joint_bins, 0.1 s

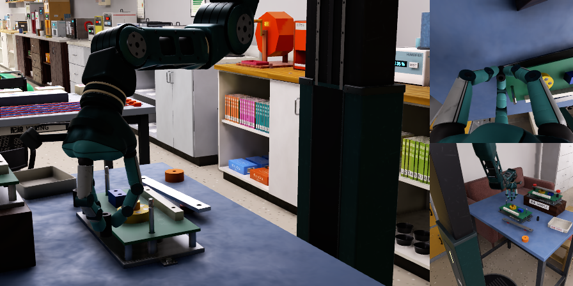R joints -30 21 71 13 -55 160, 491 261 918, -1 -1 -100, -69 -73 1, 11, tips 0 -14 152, 11 6 152, -13 8 152. Torso joints 843. Base. Camera 681 1061 1202, -40 -89 -21, -91 41 -1

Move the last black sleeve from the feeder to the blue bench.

129 140 97 131 147 124 0 128 129 127 127 128 127 129 128 127 128 128 128 128
